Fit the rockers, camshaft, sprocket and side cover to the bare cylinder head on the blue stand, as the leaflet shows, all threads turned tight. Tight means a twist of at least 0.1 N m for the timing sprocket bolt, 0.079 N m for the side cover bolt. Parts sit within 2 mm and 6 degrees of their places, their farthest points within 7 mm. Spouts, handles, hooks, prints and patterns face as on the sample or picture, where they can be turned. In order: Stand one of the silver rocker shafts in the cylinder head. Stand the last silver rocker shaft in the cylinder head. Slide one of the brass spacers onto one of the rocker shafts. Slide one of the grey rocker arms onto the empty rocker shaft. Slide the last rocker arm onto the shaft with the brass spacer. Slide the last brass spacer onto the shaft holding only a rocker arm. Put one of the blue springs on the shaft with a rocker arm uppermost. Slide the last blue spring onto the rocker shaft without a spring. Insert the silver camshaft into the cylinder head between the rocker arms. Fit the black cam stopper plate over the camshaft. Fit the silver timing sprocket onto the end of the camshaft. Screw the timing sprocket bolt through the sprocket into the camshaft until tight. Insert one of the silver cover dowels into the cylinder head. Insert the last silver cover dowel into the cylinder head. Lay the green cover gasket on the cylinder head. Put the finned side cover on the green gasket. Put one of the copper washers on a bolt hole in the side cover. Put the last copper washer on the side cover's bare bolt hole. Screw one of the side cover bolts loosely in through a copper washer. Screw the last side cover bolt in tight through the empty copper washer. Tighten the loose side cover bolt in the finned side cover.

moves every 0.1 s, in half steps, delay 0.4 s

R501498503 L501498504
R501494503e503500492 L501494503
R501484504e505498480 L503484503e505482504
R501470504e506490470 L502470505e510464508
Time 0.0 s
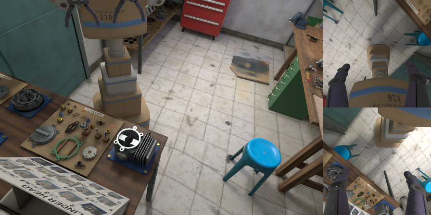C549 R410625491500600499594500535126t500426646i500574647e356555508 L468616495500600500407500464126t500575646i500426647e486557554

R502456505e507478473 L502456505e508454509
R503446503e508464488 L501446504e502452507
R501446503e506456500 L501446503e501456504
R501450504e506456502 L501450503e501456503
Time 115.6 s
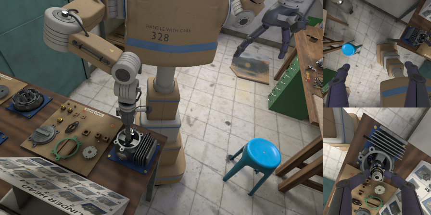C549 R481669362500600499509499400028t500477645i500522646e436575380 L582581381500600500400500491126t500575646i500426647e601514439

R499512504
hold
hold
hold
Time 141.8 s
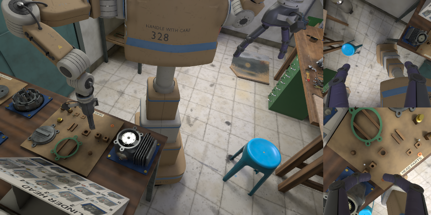C549 R437677378500600500463501593025t500479630i500520631e398579400 L582581381500600500400500491126t500575646i500426647e601514438

R407516536499452502500
R412516535499454502500
R426518530499460502500
R443520523499466502500
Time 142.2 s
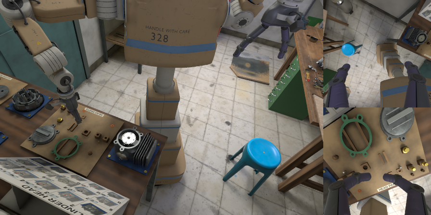C549 R417682385500600500434501575024t500479630i500520630e385583418 L582580381500600500400500491126t500575646i500426647e600515439

R468522514499478502500
R489522507499488502500
R501512503
hold
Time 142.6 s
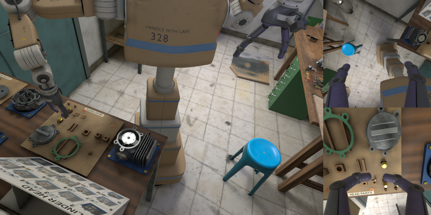C549 R398686392500600500413501550024t500480630i500520630e379585433 L582581381500600500400500491126t500575646i500426647e600515439

hold
hold
hold
R504496501
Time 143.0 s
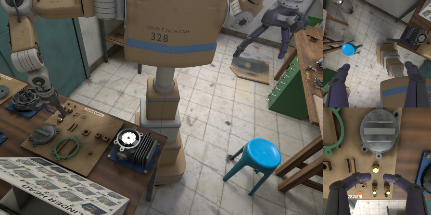C549 R394691393500600500408500540024t500480630i500520630e379586433 L582581381500600500400500491126t500575646i500426647e600515439

R506496500
hold
hold
hold
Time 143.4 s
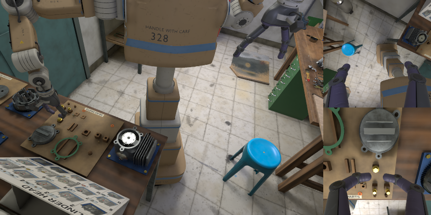C549 R394691394500600499408500540024t500480630i500520630e379586434 L582581381500600500400500491126t500575646i500426647e600515439

R501510503500498500500
R501524503500496500500
R502528501500494500500
R501524503
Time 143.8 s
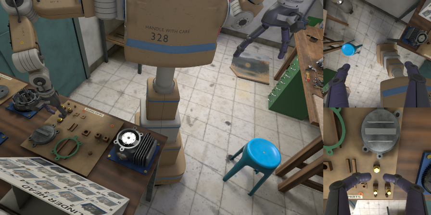C549 R394691393500600499408500540024t500480630i500520630e379586433 L582581381500600500400500491126t500575646i500426647e600515439

R503512503498498499500
R501502503498498499500
hold
hold
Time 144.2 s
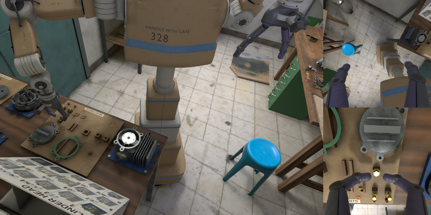C549 R394696393500600500407500537024t500480630i500520630e380587430 L582581381500600500400500491126t500575646i500426647e600515439

Rt500504500i500496500
hold
Rt500504500i500496500
Rt500503500i500495500
hold
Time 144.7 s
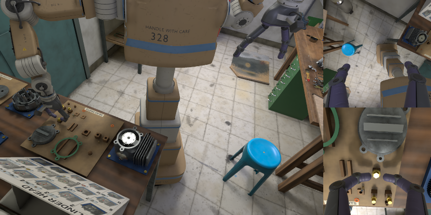C549 R394697393500600499407500536024t500480630i500520630e380588430 L582581381500600500400500491126t500575646i500426647e600515439

Rt500503500i500496500
Rt500503500i500495500
Rt500503500
Rt500498500i500495500
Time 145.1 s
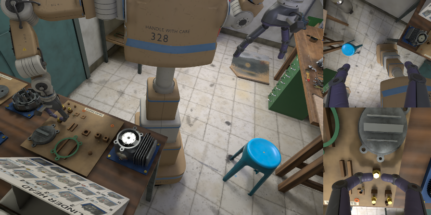C549 R394697393500600499407500536014t500485630i500515630e380588430 L582581381500600500400500491126t500575646i500426647e600515439

Rt500501499i500496498
Rt500505497i500493495
Rt500509495i500490493
hold
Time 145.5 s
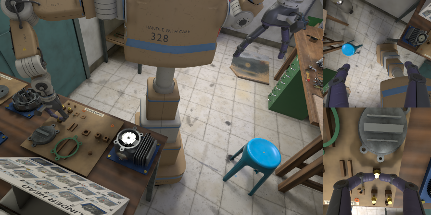C549 R394697393500600499407500536007t500487630i500511631e380588430 L582581381500600500400500491126t500575646i500426647e600515439

Rt500509495i500488493
hold
hold
R503482503e498502512
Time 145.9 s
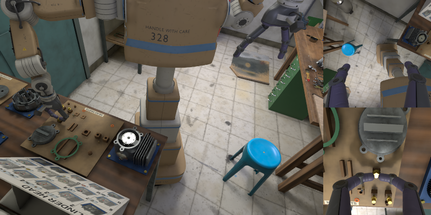C549 R394697393500600499407500536007t500486630i500510630e380588430 L582581381500600500400500491126t500575646i500426647e600515439

R508466501500498500500e496500518
R530458491500484500500e500498500
R560458480500470500500
R582464471500460500500
R594468467502454501500
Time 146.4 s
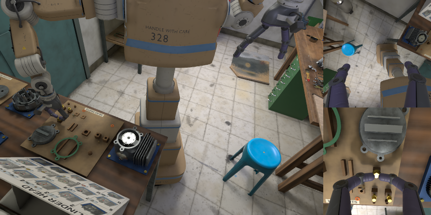C549 R394695393500600499407500536007t500487630i500510631e380588431 L582581381500600500400500491126t500575646i500426647e600515439

R601470465502452501500
R600472469500454500500
R598472468500452500500
R598470468500452500500e556486418
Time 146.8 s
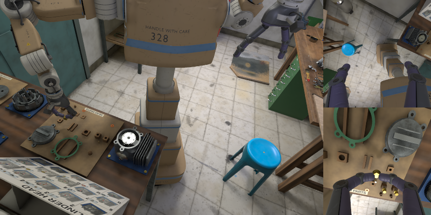C549 R407687389500600499401500514007t500487630i500510631e381587428 L582581381500600500400500491126t500575646i500426647e600515439

R598470466501454498500e564478418
R600470467501454498500
R598470466500452500500
R598472466500452500500
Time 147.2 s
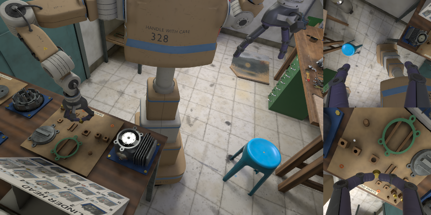C549 R428682381499600499402499479007t500487630i500510631e389586411 L582581381500600500400500491126t500575646i500426647e600515439

R598472466501452498500
R598472468501454498500
R596472467498454499500e591474457
R593474469498456499500e595472465
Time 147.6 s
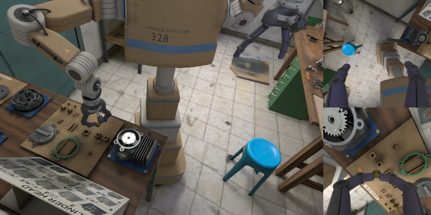C549 R449676373500600500415499447007t500487630i500510631e404582395 L582581381500600500400500491126t500575646i500426647e600515439

R581482473498460499500
R562492481500468500500
R536506489500478500500
R511518498498490499500
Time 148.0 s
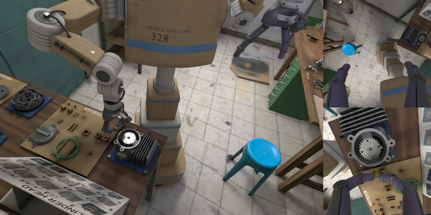C549 R469671366500600500439500421007t500487630i500510631e422578384 L582581381501600500400501491126t500575646i500426647e600515439

R499516502
hold
hold
hold
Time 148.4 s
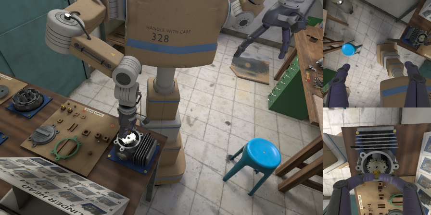C549 R481671362499600500456500410007t500487630i500510631e436576380 L582581381500600500400500491126t500575646i500426647e600515439

hold
hold
hold
R497498503
hold
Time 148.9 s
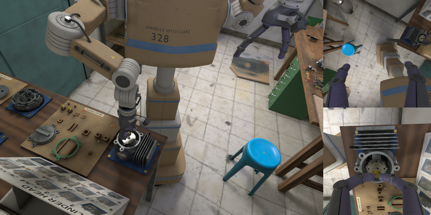C549 R480673362500600499456499410007t500487630i500510631e436578380 L582581381500600500400500491126t500575646i500426647e600515439

hold
hold
R501504503503498499500
R501510503
R499512502
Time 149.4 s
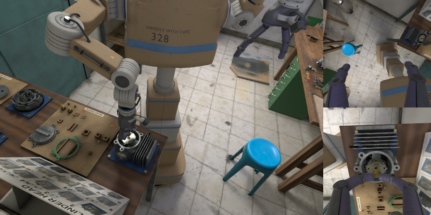C549 R480673362500600499456499410007t500487630i500510631e436578380 L582581381500600500400500491126t500575646i500426647e600515439

R499510502
R501504503
R501500503
hold
hold
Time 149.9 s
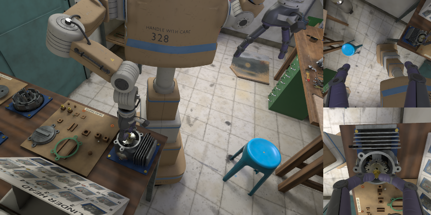C549 R480675362500600500457501410007t500487630i500510631e436579380 L582581381500600500400500491126t500575646i500426647e600515439

hold
R499502502
R499506502
R499508502
R499508502
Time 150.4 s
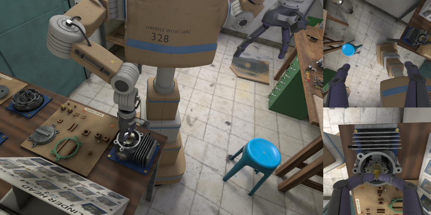C549 R480676362501600500457501410007t500487630i500510631e436580380 L582581381500600500400500491126t500575646i500426647e600515439

hold
hold
hold
R499498504500514500500t500511494i500485490
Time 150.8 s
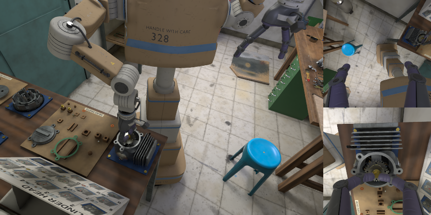C549 R480678362501600500457501410007t500487630i500510631e437581379 L582581381500600500400500491126t500575646i500426647e600515439

R501500504500552500500t500512492i500483488
R501502504498588499500i500482488
R501502504498604499500
R501502504500608500500
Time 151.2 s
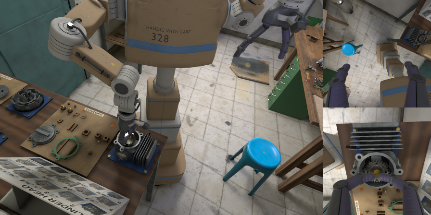C549 R480678362500600500456501410007t500487630i500510631e437581379 L582581381500600500400500491126t500575646i500426647e600515439

R501502504500608500500
R501502504500610500500
R501500503500606500500
R501500503500606500500
